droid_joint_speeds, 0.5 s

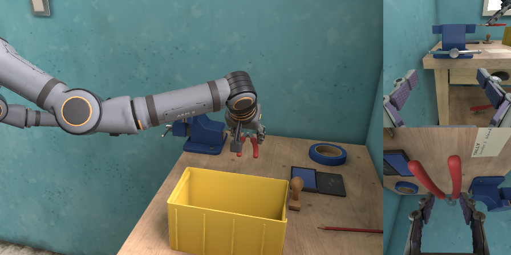R joints 44 35 52 61 -80 119, 676 -420 149, 51 43 -75, -64 76 0, 50. L joints -2 -3 77 106 -45 66, 562 41 35, 73 -68 3, -68 -74 0, 106. Torso joints 768. Camera 129 -1083 541, 45 80 -40, 87 -49 0

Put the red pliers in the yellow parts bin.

[0.28, 0.18, -0.20, -0.30, -0.79, -1.02, 0.62, 0.00, 0.00, 0.00, 0.00, 0.00, 0.00, 0.00, 0.000]
